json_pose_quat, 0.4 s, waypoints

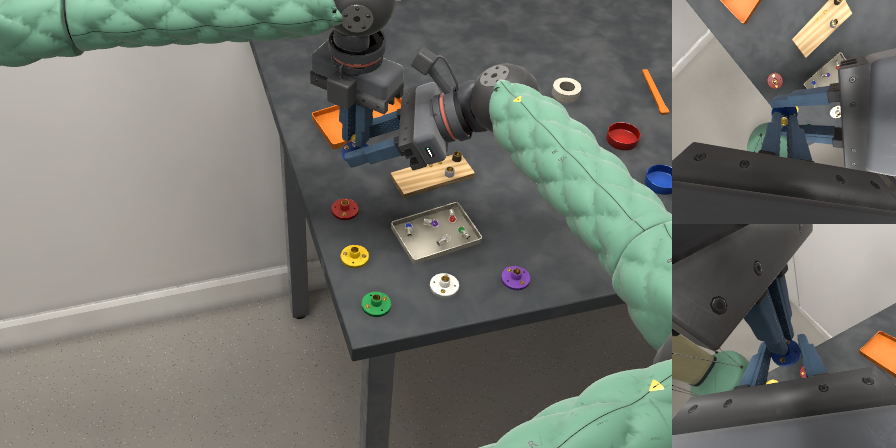R 840 -54 159, -33 83 -45, 93 37 0, 38. L 840 -52 181, 0 0 -100, -12 -99 0, 10. Camera -11 -457 1019, 61 31 -73, 45 -89 0
{"right": {"position": [0.840, -0.054, 0.159], "rotation": [0.435, -0.478, -0.705, -0.293], "gripper": 0.038}, "left": {"position": [0.840, -0.052, 0.181], "rotation": [0.000, 0.998, -0.058, -0.002], "gripper": 0.010}}

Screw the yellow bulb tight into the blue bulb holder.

{"right": {"position": [0.840, -0.054, 0.157], "rotation": [0.434, -0.478, -0.705, -0.293], "gripper": 0.000}, "left": {"position": [0.839, -0.053, 0.179], "rotation": [-0.001, 0.940, -0.341, 0.000], "gripper": 0.012}}
